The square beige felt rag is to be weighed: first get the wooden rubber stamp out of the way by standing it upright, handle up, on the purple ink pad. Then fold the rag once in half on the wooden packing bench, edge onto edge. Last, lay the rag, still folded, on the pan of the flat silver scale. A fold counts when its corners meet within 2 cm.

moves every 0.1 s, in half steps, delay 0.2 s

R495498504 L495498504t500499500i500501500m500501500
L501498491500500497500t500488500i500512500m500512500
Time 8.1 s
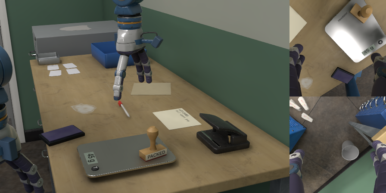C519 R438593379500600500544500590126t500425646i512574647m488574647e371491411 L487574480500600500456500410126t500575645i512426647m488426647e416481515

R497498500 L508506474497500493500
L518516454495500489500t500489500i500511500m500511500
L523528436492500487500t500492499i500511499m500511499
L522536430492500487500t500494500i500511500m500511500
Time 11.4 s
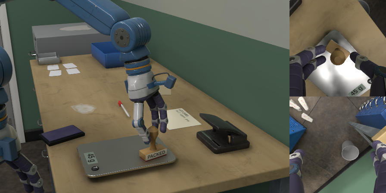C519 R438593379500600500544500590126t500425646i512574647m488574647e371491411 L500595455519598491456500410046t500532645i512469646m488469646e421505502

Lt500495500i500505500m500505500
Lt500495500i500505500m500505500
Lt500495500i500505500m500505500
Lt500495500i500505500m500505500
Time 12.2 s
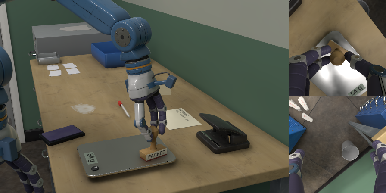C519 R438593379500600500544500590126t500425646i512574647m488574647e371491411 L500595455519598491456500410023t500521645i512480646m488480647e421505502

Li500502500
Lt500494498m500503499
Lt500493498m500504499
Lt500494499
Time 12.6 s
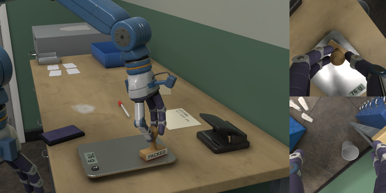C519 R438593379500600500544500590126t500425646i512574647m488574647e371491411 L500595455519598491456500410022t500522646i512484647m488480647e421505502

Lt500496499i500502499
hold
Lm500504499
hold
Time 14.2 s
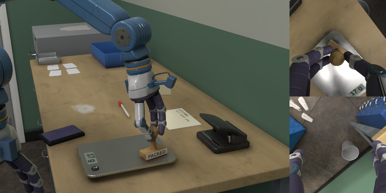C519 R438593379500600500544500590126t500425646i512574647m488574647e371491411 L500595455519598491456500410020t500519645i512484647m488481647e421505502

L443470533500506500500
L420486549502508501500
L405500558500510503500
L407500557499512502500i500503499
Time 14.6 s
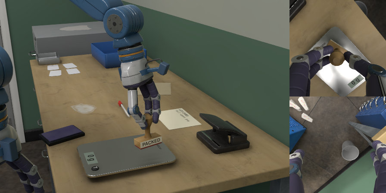C519 R438593379499600500544500590126t500425646i512574647m488574647e371491411 L495587458520597489454500411020t500519645i512484647m488481647e416492503

L408500555500512500500t500495499m500505499
L408502555502510501500i500504498
L405500555500510503500
L405500555499512502500t500495498
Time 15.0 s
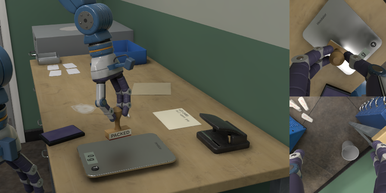C519 R438593379499600500544500590126t500425646i512574647m488574647e371491411 L475588470519597488447500415020t500519645i512484647m488481647e406475507

L402500553499512502500
L400502552500512503500
L402504549500510503500
L414508542500510503500
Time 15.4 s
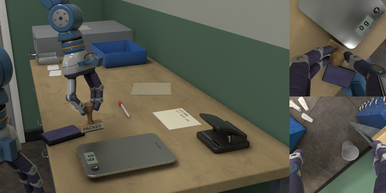C519 R438593379499600500544500590126t500425646i512574647m488574647e371491411 L456588483518597487440500420019t500519645i512484646m488481647e396465510

L430514534500508503500t500496499i500503500
L453526518i500502500m500504499
L471534507500502500500t500497499
R496498502 L481526499500502500500
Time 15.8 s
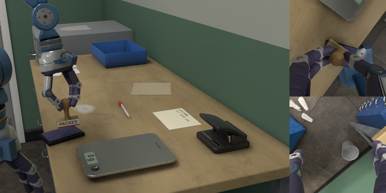C519 R438593379500600500544500590126t500425646i512574647m488574647e371491411 L439590493516598486435500424019t500519645i512484646m488481647e389460512

hold
L484506499
hold
hold
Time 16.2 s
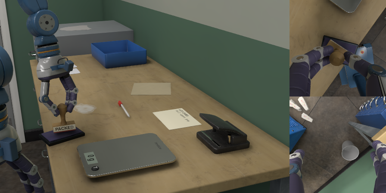C519 R438593379500600500544500590126t500425646i512574647m488574647e371491411 L437594494515598486434500424020t500520646i512484647m488481647e391462511

hold
hold
L487506498t500495499i500503499
L488506496
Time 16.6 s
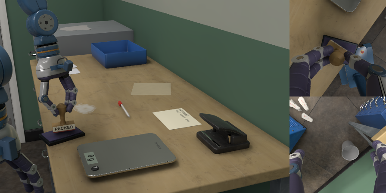C519 R438593379500600500544500590126t500425646i512574647m488574647e371491411 L437594494515598486434500424020t500520646i512484647m488481647e391462511

hold
hold
hold
L486516500
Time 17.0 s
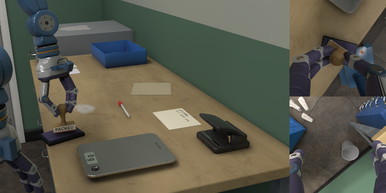C519 R438593379500600500544500590126t500425646i512574647m488574647e371491411 L437594494515598486434500424019t500519646i512484647m488481647e391462510

L484526501
L484520501
L484510501
Li500504499m500505499
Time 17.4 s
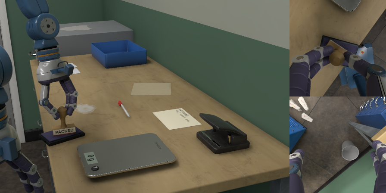C519 R438593379500600500544500590126t500425646i512574647m488574647e371491411 L437596494515598486434499424019t500519646i512484646m488482647e393463509

Lt500495499
hold
Lt500495498m500505498
Lt500498499i500502499m500502499
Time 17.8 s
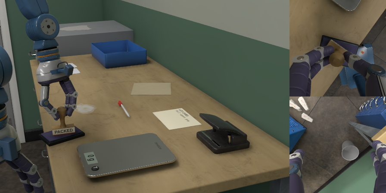C519 R438593379500600500544500590126t500425646i512574647m488574647e371491411 L437596494515598486434500424017t500518646i512485646m488482647e393464509

Lt500501500i500499500m500499500
Lt500503500i500497500m500497500
Lt500504500i500495500m500496500
Lt500510500i500488500m500490500
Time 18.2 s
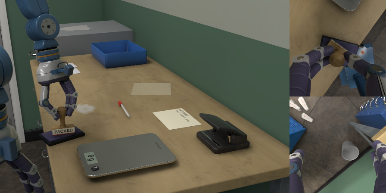C519 R438593379500600500544500590126t500425646i512574647m488574647e371491411 L437596494515598486434500424019t500519646i512485646m488482647e393464509

Lt500518500i500480500m500482500
Lt500515500i500483500m500485500
Li500489500
hold
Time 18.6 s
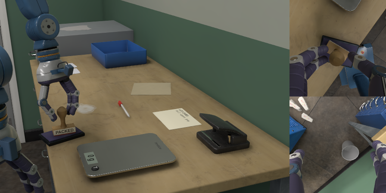C519 R438593379500600500544500590126t500425646i512574647m488574647e371491411 L437596494515598486434500424044t500532646i512471647m488470647e393464509

hold
L486498500
L488478496502500501500
L490462498
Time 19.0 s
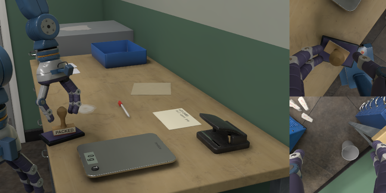C519 R438593379500600500544500590126t500425646i512574647m488574647e371491411 L437596494515598486434500424057t500538646i512464646m488464647e393464509

L491454499503500502500
L500456500504500505500
L520464507507496507500
L542476520508492510500
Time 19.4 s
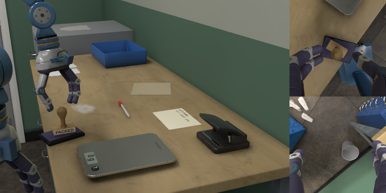C519 R438593379500600500544500590126t500425646i512574647m488574647e371491411 L438587494514598488434500425057t500538646i512464646m488463647e387459511

L558488529511490512500
L563496539512488511500
L558500550510488510500
L550504564508488506500
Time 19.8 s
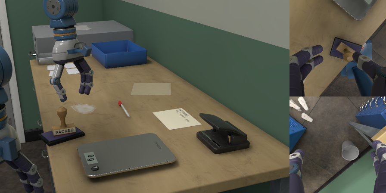C519 R438593379500600500544500590126t500425646i512574647m488574647e371491411 L446583497507600493438499421057t500538646i512464646m488463647e395458523

L545508583506484502500
L542510598503482500500
L539512608503482500500
L538514612503484500500
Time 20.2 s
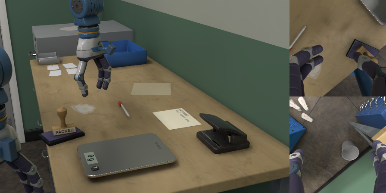C519 R438593379500600500544500590126t500425646i512574647m488574647e371491411 L459584512502600499448500415057t500538646i512464646m488463647e407464542

L537514611503484500500
L536512608503484500500
L536510608503484500500
L535510610503484500500
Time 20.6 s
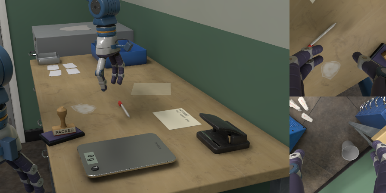C519 R438593379500600500544500590126t500425646i512574647m488574647e371491411 L469588534502600498458499409057t500538646i512464646m488463647e412474570

L532510608502484501500
L532510608502484501500
L533510606503484500500
L533508606503484500500
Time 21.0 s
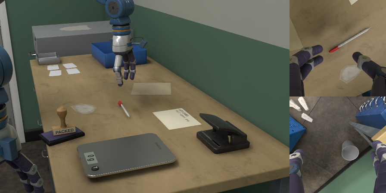C519 R438593379500600500544500590126t500425646i512574647m488574647e371491411 L479591556502600498470499405057t500538646i512464646m488463647e411488589

L533508606503484500500
L533508606503484500500
L534506602503486500500
L532506598501486498500
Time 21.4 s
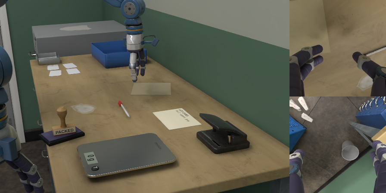C519 R438593379500600500544500590126t500425646i512574647m488574647e371491411 L489594578502600499482499402057t500538646i512464646m488463647e412497595

L529506594501486498500
L524504578501488498500
L514500554501492498500
L502498528501494498500
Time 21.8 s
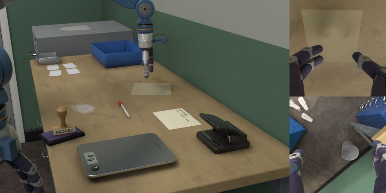C519 R438593379500600500544500590126t500425646i512574647m488574647e371491411 L498597599502600499492499400057t500538646i512464646m488463647e418504591

hold
L485494504
hold
hold
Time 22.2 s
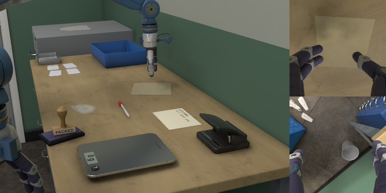C519 R438593379500600500544500590126t500425646i512574647m488574647e371491411 L501598604503600499495499400057t500538646i512464646m488463647e422509587

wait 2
L485492504
hold
L483492503
hold
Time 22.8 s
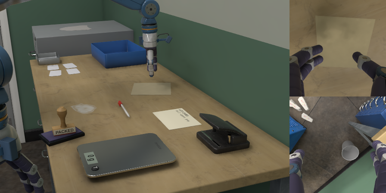C519 R438593379500600500544500590126t500425646i512574647m488574647e371491411 L501598604503600499495499400057t500538646i512464646m488463647e422509587

hold
L484508501502500501500
L484526501503500502500
L486542500502500504500
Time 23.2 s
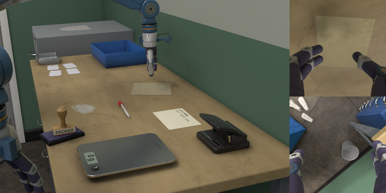C519 R438593379500600500544500590126t500425646i512574647m488574647e371491411 L501598604503600499495499400057t500538646i512464646m488463647e422509587

L487548498
L486540500502500501500
L484526499502498501500
L484508499
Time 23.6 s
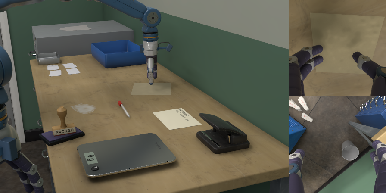C519 R438593379500600500544500590126t500425646i512574647m488574647e371491411 L500607604500600500494500400057t500538646i512464646m488463647e426515583

L484498501
hold
L484494501
hold
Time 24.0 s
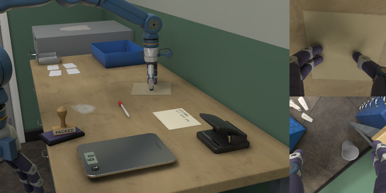C519 R438593379500600500544500590126t500425646i512574647m488574647e371491411 L500611604500600500495500400057t500538646i512464646m488463647e427519581

hold
L483498503t500500499
L483500503
L484502501m500499500
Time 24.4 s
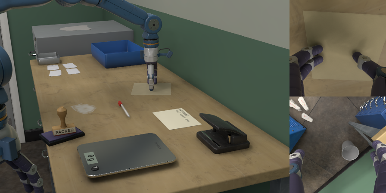C519 R438593379500600500544500590126t500425646i512574647m488574647e371491411 L501612604500600500495500400057t500538646i512464646m488463647e427519581

hold
hold
Lt500500501i500499501
hold
Lm500499501
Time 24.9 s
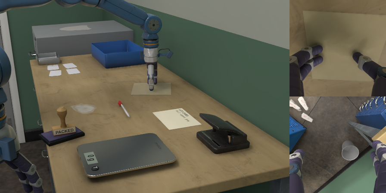C519 R438593379500600500544500590126t500425646i512574647m488574647e371491411 L501612604500600501495501400057t500538645i512463646m488463646e427520581

Lt500495501i500505501m500504501
Lt500495500i500505500m500505500
L483504503
Lt500495500i500505500m500505500
Lt500495500i500505500m500505500
Lt500495500i500505500m500505500
Lt500495500i500505500m500505500
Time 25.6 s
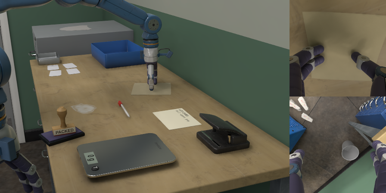C519 R438593379500600500544500590126t500425646i512574647m488574647e371491411 L501612604500600500495501400052t500535645i512466646m488466646e427520581

Lt500495500i500505500m500505500
Lt500495500i500505500m500505500
Lt500499500i500505500m500505500
Li500505500m500505500
Li500505500
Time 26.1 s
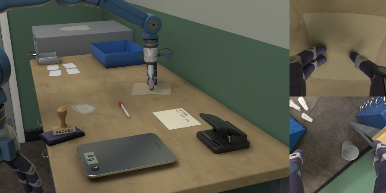C519 R438593379500600500544500590126t500425646i512574647m488574647e371491411 L500612604500600500495500400043t500532646i512471646m488471646e427520581

Lt500497500i500501500m500501500
Lt500490498i500505499m500506499
Lt500483496i500510498m500510498
Lt500482495i500512497m500512497
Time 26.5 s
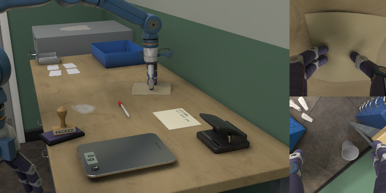C519 R438593379500600500544500590126t500425646i512574647m488574647e371491411 L500612604500600500495500400041t500532646i512474646m488473646e427520581

Lt500486496i500511497m500511497
L484502501502500501500t500490497i500509498m500509498
Lt500493498i500507499m500507499
Lt500495499i500506500m500505500
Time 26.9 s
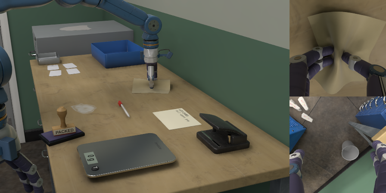C519 R438593379500600500544500590126t500425646i512574647m488574647e371491411 L501612604500600501495501400012t500514641i512486643m488485643e427520581

Lt500495500i500505500m500505500
Li500504500m500504500
Lt500495499i500504500m500504500
Lt500495499i500505500m500505500
Lt500494498m500505499
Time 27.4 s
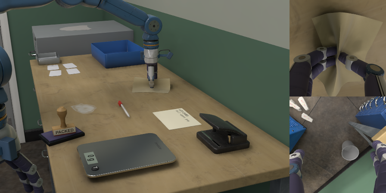C519 R438593379500600500544500590126t500425646i512574647m488574647e371491411 L501613604500600501494501400000t500508641i512492643m488491643e428520580

Li500505499m500506499
Lt500493498i500505499
Lm500506499
Lt500496498i500503499m500503499
Lt500508502i500491502m500491502
Lt500524504i500476503m500477503
Lt500529504i500475503m500475503
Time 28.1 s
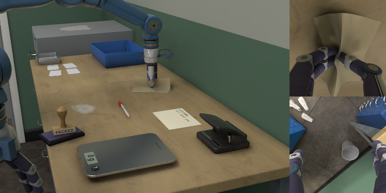C519 R438593379500600500544500590126t500425646i512574647m488574647e371491411 L501612604500600501494501400000t500508642i512493644m488493644e428520580

Lt500530503i500470502m500471502
Lt500524501i500476500m500476500
Lt500519500i500480500m500481500
L483506503t500514500i500486500m500486500
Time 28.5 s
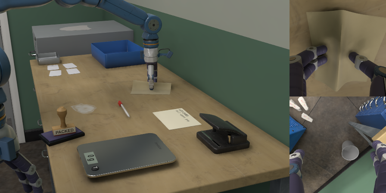C519 R438593379500600500544500590126t500425646i512574647m488574647e371491411 L501612604500600501494501400047t500533645i512469646m488468646e428520580

L483504503t500508500i500493500m500493500
L483502503t500494501i500504501m500504501
Lt500485499i500512500m500511500
Lt500479497i500517499m500516499
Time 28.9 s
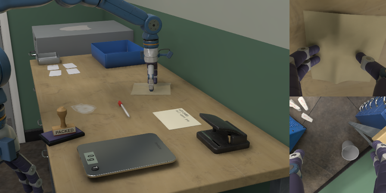C519 R438593379500600500544500590126t500425646i512574647m488574647e371491411 L501612604500600501494501400069t500544644i512458645m488457645e428520580

L482502505t500482497m500514499
Lt500489499i500510500m500510500
Lt500496501
Lt500500502
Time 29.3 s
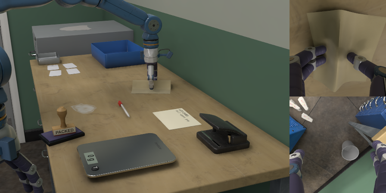C519 R438593379500600500544500590126t500425646i512574647m488574647e371491411 L501612604500600501494501400036t500525642i512472645m488471645e427520581

hold
Lm500502501
Lt500506501i500497501m500497501
Lt500517503i500486502m500487502
Lt500526502i500478501m500478501
Lt500525501i500477501m500477501
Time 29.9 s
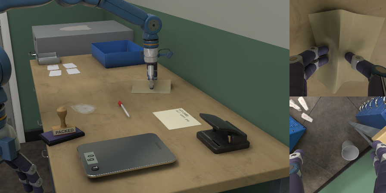C519 R438593379500600500544500590126t500425646i512574647m488574647e371491411 L501612604500600501494501400030t500522644i512475645m488474645e427520581

Lt500522500i500480500m500480500
Lt500517499i500485499m500485499
Lt500513499i500486499m500487499
Lt500510499i500489499m500489499
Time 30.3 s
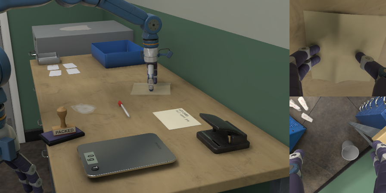C519 R438593379500600500544500590126t500425646i512574647m488574647e371491411 L500612604500600501494501400072t500546645i512457646m488456647e427520581

L485500504
Lt500503500i500495500m500495500
Lt500500501i500496500m500497500
Lt500491501i500504501m500506501
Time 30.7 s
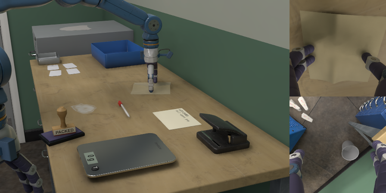C519 R438593379500600500544500590126t500425646i512574647m488574647e371491411 L501612604500600501494501400093t500556645i512447646m488445646e427520580

Lt500483501i500510501m500513501
Lt500477500i500515501m500517501
Lt500480499i500514500m500515500
Lt500487499
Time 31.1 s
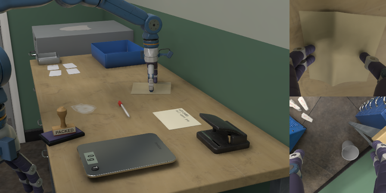C519 R438593379500600500544500590126t500425646i512574647m488574647e371491411 L501612604500600500494500400081t500549646i512451646m488449646e427520581

L483502503t500495499m500505500
Lt500493499i500509499m500509499
Lt500496500i500507500m500507500
Lt500498500i500505500m500505500
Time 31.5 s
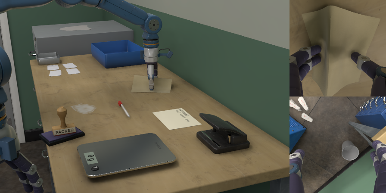C519 R438593379500600500544500590126t500425646i512574647m488574647e371491411 L501612604500600501494501400056t500534645i512461646m488459646e427520581

Lt500499501i500503501m500503501
L486494502
L484484501t500500501
L483468500t500503500i500499500m500499500
